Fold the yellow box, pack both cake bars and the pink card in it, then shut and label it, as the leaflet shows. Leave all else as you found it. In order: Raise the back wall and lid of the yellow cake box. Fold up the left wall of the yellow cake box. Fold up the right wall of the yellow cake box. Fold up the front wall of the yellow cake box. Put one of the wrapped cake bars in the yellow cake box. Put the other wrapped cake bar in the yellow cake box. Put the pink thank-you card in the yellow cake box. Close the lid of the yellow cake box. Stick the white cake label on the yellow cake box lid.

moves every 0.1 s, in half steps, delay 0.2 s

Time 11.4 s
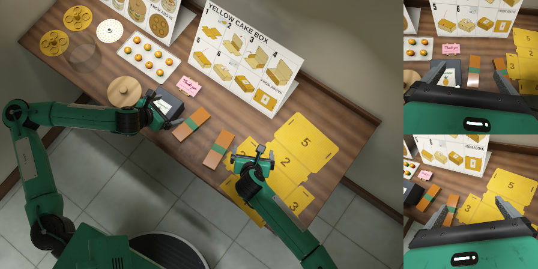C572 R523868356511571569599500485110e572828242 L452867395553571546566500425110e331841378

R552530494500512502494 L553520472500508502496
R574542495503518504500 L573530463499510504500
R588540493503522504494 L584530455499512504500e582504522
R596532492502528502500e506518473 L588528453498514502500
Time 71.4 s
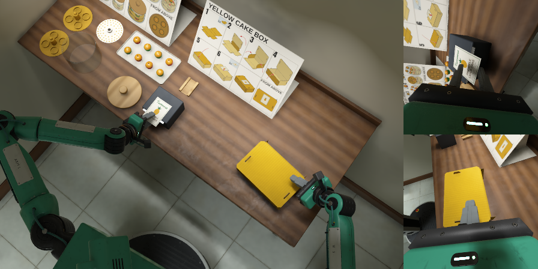C572 R557884335447565554571500570000e575847213 L430897398545564562463576447034e314846369

L495488497
hold
hold
L500498498500500500466
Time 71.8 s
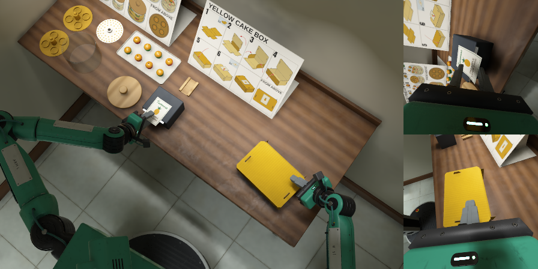C572 R557884335447565554571500570000e575847212 L429895398545564562463576447034e313845369

hold
hold
L498500500
L498496498
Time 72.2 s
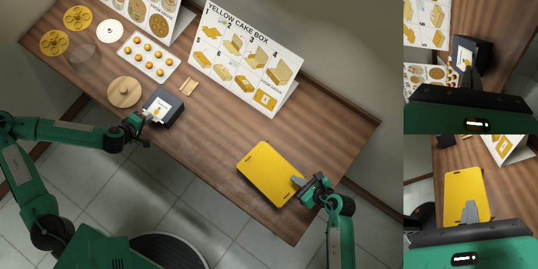C572 R557884335447565554571500570000e575847213 L429895397545565562463576447000e313845369

L493474491e497486496
L489448483502502500500e491474491
L500424486500504500500
L517408493500504500500
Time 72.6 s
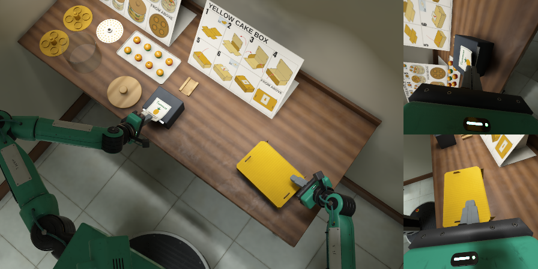C572 R557884336447565554571500570000e575848213 L428890396545564562462577448000e311842368

L546420485500504500500
L569444474500504500500
L585468461e600468546
L592488452500502500500e612468544
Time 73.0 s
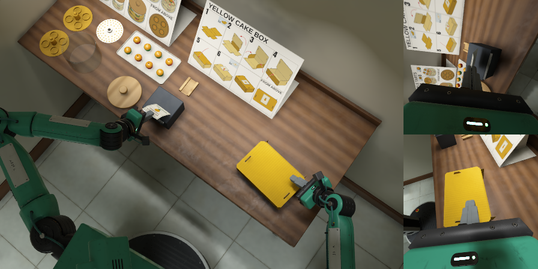C572 R557884335447565554571500570000e575848213 L437873392547564560460576449000e320835372

L595498448502504500500
L593498448502504500500
L593498448500504500500
L592498450500504498500e615488516
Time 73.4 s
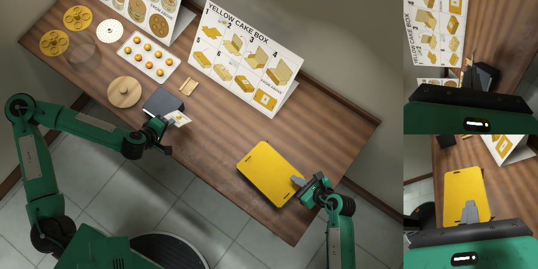C572 R557884335447565554571500570000e575848213 L461872380548564559459577450000e345829380

L594498450500504498500e618488507
L592498452500504500500e611494502
L594500454500504500500e614496493
L596498454500504500500
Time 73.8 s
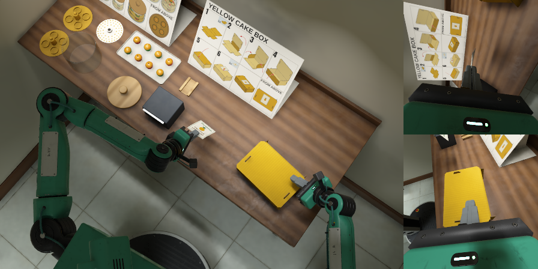C572 R557884335447565554571500570000e575848212 L482872370550565558458576451000e370827382

L594498454500504498500
L594498454500504498500
L595496456502504498500
L597496456502506500500
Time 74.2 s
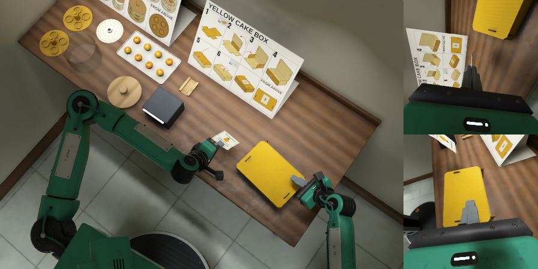C572 R557884335447565554571500570000e575848212 L501872361551565556457576452000e394827378

L596498454
L594498454500504498500
L593504456500504498500e586508453
L589514459500504498500e578512452
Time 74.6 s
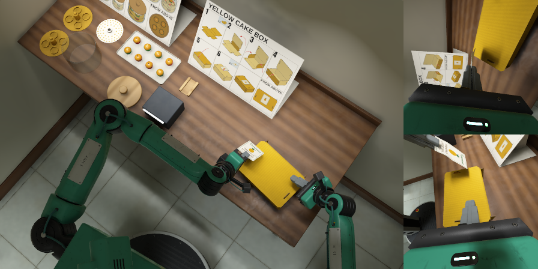C572 R557884335447565554571500570000e575848212 L523872351553565555455576453000e415828369

L570530468500504498500
L547542477
R496496501 L521530489502502500500
hold
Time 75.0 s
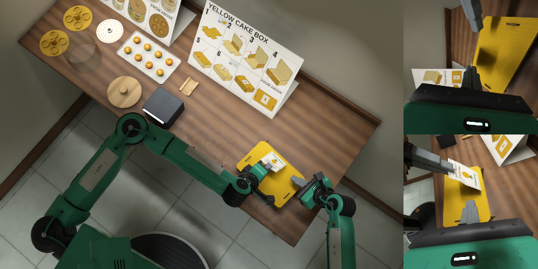C572 R557884335447565554571500570000e575848213 L539878344554565554454576454000e429832360

L496496501500502498500
hold
L498498500
L498500498
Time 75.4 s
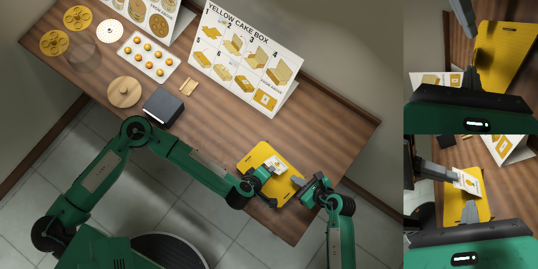C572 R557884335447565554571500570000e575848213 L539880343555564553454577455000e429833360

L495512491500498500500
R494500503500500502500 L489524481500496500500
R485514520505500505500 L485532478
R474528540507500507500 L481536481
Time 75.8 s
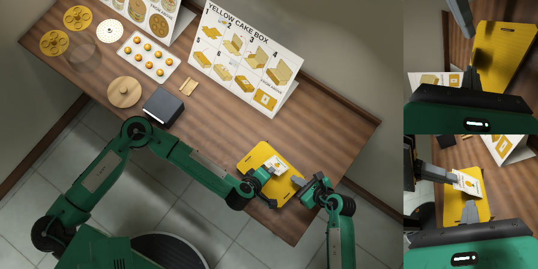C572 R557884336446564554571500570000e575848213 L539883342554564554455577454000e430834360

R468540547507500509500 L482536484
R470542543507500507500 L482532486
R481540525507500503500 L488520490
R491530507
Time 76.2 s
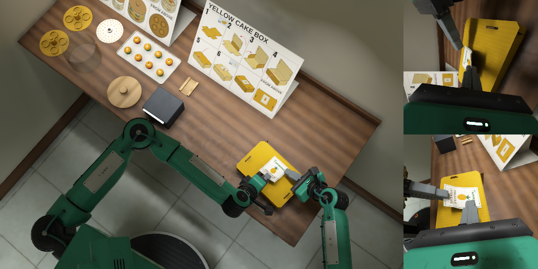C572 R551892345442558557571501571000e575853220 L535891338554564554455576454000e431838360

R496516499500500500500 L497498496
L497498496500500500514
R496500501
hold
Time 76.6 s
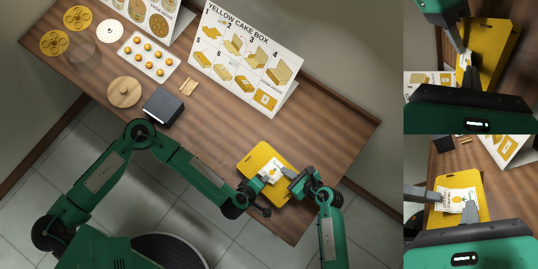C572 R550897346442557558571500571000e575855221 L535892337554564555455577454012e431838360

hold
L493496497500500500503
L477490483
R495498497 L457482472500500500512
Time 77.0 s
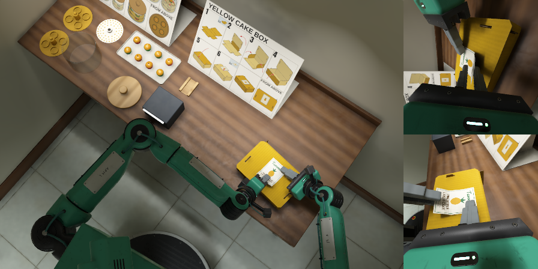C572 R550897346442557558571500571000e575855222 L535892337554564554455576454017e431838360

R481498483 L440470489
R467496468 L425460515500500500512
R458496460 L418454534
R456496460 L417454542500498500509
